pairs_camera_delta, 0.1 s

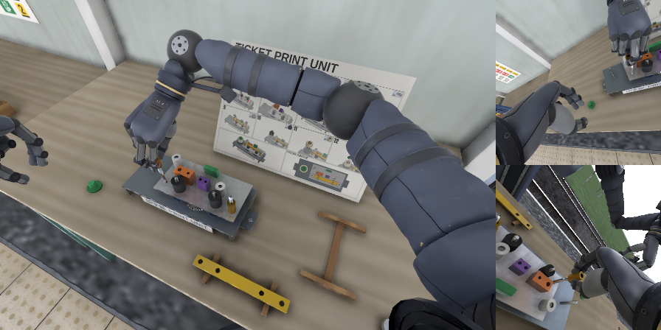R -194 -14 509, -30 62 72, -37 62 -69, 9, tips 15 35 124, 23 58 125, 7 60 125, -10 43 55, -22 42 50. L -379 6 415, 0 64 77, -7 77 -64, 23, tips 15 -28 124, 24 -65 125, 6 -66 125, -10 -40 66, -21 -39 59. Base. Head -14 50. Camera 1377, 0 -64 -77

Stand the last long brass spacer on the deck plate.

R: position x=+1 y=+5 z=+6 rotation rx=-0.6 ry=+0.3 rz=+0.3 grip=-9 thumb thumb_x=+3 thumb_y=+15 thumb_z=-5 index index_x=-2 index_y=-10 index_z=-4 middle middle_x=+0 middle_y=-5 middle_z=-2 ring ring_x=+0 ring_y=+0 ring_z=+0 little little_x=+0 little_y=+0 little_z=+0 | L: position x=+0 y=+0 z=+0 grip=+1 thumb thumb_x=-1 thumb_y=+0 thumb_z=+0 index index_x=+0 index_y=+0 index_z=+0 ring ring_x=+0 ring_y=+0 ring_z=-1 little little_x=+0 little_y=+0 little_z=+0 | base forward=+0 left=+0 turn_left=+0.0 | head pan=+0.2 tilt=+0.0
